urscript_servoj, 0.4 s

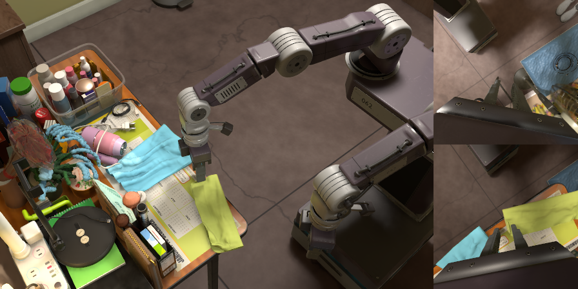R joints 16 75 39 5 66 6, 580 -313 757, 4 8 -100, 41 91 8, 30. L joints -15 56 54 0 70 -36, 550 60 863, 0 0 -100, 77 64 0, 30. Torso joints 579. Camera 1012 257 1905, -38 -43 -82, -76 65 0
servoj([0.2773, 1.3056, 0.6735, 0.0917, 1.1480, 0.1055]) # right
rq_move(185) # right
servoj([-0.2532, 0.9749, 0.9361, -0.0001, 1.2278, -0.6207]) # left
rq_move(184) # left
set_torso([0.579])

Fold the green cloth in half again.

servoj([0.2623, 1.3580, 0.6414, 0.1022, 1.1245, 0.1138]) # right
rq_move(192) # right
